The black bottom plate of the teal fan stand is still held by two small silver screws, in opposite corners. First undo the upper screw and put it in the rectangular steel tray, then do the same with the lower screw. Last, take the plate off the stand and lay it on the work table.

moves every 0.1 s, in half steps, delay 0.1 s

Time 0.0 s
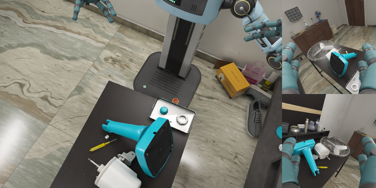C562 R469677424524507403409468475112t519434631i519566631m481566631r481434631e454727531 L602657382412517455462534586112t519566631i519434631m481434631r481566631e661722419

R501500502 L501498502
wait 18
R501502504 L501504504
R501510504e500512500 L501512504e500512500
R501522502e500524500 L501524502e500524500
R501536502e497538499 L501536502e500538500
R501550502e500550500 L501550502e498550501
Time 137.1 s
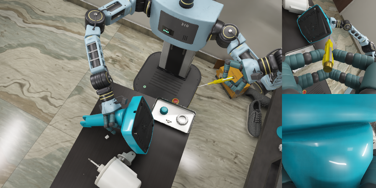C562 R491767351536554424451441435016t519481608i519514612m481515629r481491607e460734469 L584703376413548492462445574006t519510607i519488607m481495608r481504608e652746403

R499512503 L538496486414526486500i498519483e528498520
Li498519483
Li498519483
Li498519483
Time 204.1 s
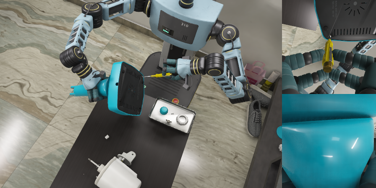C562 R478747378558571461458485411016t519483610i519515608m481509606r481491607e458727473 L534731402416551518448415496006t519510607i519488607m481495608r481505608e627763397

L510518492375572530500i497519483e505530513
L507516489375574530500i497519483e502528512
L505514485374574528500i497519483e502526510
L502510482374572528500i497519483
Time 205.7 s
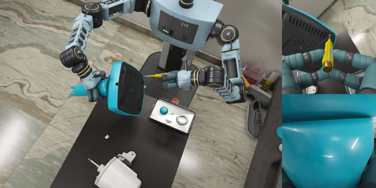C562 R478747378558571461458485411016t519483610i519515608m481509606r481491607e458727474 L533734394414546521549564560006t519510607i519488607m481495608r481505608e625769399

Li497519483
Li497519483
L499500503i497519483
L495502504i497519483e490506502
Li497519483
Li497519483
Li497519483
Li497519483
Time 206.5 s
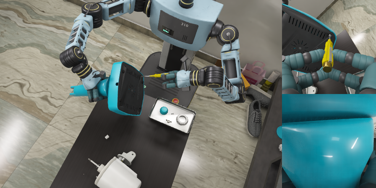C562 R478747378558571461458485410016t519483610i519515608m481509606r481491607e458727473 L532735394414546521549564560006t519510607i519488607m481495608r481505608e624769399

Li497519483
Li497519483
Li497519483
L503502508528484494500i497519483
L507506512567462484500i497519483
L511508517602442476500i497519483
L510508522620430472500i497519483
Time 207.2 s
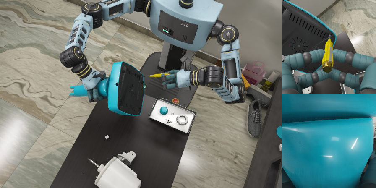C562 R478747378558571461458485410016t519483610i519515608m481509606r481491607e458727473 L533735395414546521546554571006t519510607i519488607m481495608r481505608e625770400

L509504526627426469500i497519483e514502503
L508500527630424470500i497519483e509500501
L504494528631424470500i497519483
L501490527631424470500i497519483
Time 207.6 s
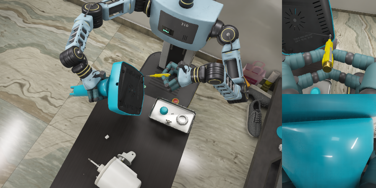C562 R478747378558571461458485410016t519483610i519515608m481509606r481491607e458727473 L534736398414547518515490598006t519510607i519488607m481495608r481505608e627770400

L498486524631424470500i497519483
L497484520631424470500i497519483
L493480517631424470500i497519483
L492478513631424470500i497519483e481476488
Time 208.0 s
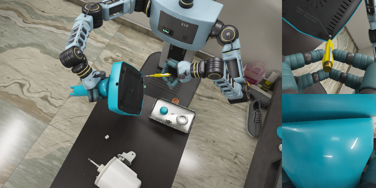C562 R478747378558571461459485410016t519483610i519515608m481509606r481491607e458727473 L534734402414549517472429565006t519510607i519488607m481495608r481505608e628767399

L490476508631424468500i497519483e478476487
L488476502631424468500i497519483e476474487
L489478498631424470500i497519483e481476490
L487480494630424470500i497519483e484478491
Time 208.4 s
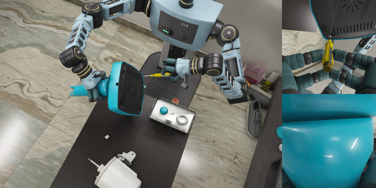C562 R478747378558571461458485410016t519483610i519515608m481509606r481491607e458727473 L532731403416551518447416488006t519510607i519488607m481495608r481505608e625763397

L491484493602440476500i497519483e487484494
L494490496563462486500i497519483
Li497519483
L501498502i497519483
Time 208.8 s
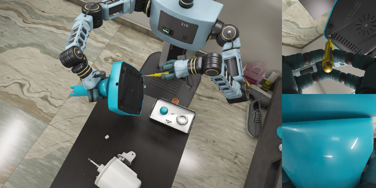C562 R478747378558571461458485410016t519483610i519515608m481509606r481491607e458727473 L531729402417552520452449429006t519510607i519488607m481495608r481505608e623760396

L501498504504498499500i497519483
Li497519483
Li497519483
L501500502i497519483
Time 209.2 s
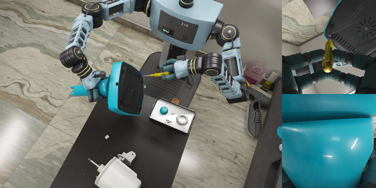C562 R478747378558571461458485410016t519483610i519515608m481509606r481491607e458727473 L531728402417552520453453425006t519510607i519488607m481495608r481505608e623760396

L505500502491506503500i497519483
L510498503477512506500i497519483
L513500506449530512500i497519483
L516506509419546518500i497519483
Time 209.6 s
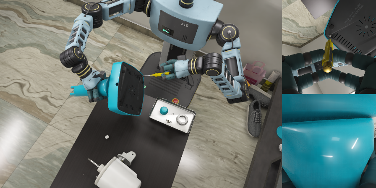C562 R478747378558571461458485410016t519483610i519515608m481509606r481491607e458727473 L531728402416551519451447430006t519510607i519488607m481495608r481505608e623760396

L516512509396560523500i497519483
L515516507382568527500i497519483
L514518503377572530500i497519483e510528511
L513518500374574528500i497519483e509530512
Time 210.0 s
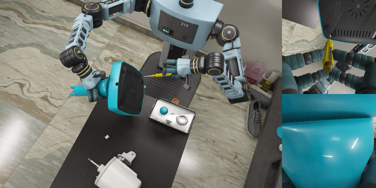C562 R478747378558571461458485411016t519483610i519515608m481509606r481491607e458727474 L533730402416551518447417486006t519510607i519488607m481495608r481504608e626762397

L511518496374572528500i497519483
L510518492374572528500i497519483
L508516487375572530500i497519483
L507514483375574530500i497519483
